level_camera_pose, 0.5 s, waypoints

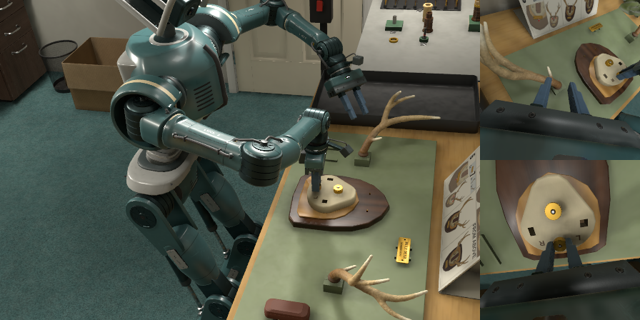R 109 1034 1256, -1 100 1, -21 0 -98, 23. L 256 948 1462, 32 72 -62, -88 0 -47, 33. Base. Camera 1118, -6 60 80, 100 10 0
R527759564499600501479500402023 L564737616532572438412500453033 B500500500

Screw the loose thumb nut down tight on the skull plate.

R527759564499600500401499485000 L564737615
